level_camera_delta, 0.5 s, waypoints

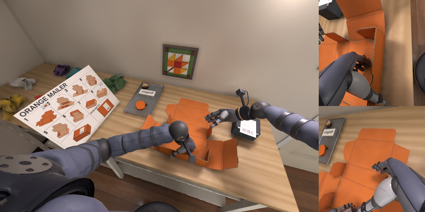R 261 545 401, -81 55 -21, 14 53 84, 96, tips 15 -12 123, 21 104 125, 4 107 125, -13 107 121, -28 104 102. L 108 630 265, -32 95 -8, -89 -32 -31, 88, tips 17 8 124, 19 -97 126, 4 -93 125, -12 -92 122, -28 -92 108. Base. Camera 663, 0 73 68, 100 0 0

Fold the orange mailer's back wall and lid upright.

R490545490500500500499t501500501i500502500m500500499r500500500l500500500 L495512501498501505499t498498501i501498500m500500500r500500500l500498499 B500500500
